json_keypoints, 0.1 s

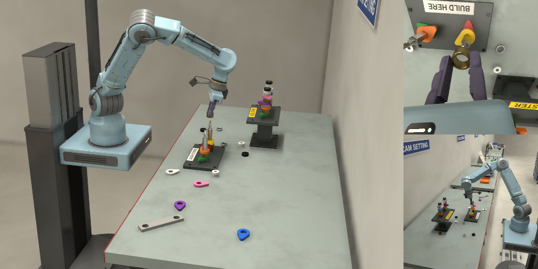R 486 -22 176, -25 -7 -97, -26 97 0, 25. Base. Camera 790 -1773 783, -17 91 -37, 98 20 2
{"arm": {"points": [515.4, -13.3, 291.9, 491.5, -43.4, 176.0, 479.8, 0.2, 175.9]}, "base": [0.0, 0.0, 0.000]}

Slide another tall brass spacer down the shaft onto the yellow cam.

{"arm": {"points": [516.1, -13.3, 286.0, 491.3, -39.1, 170.1, 481.8, -5.0, 169.9]}}
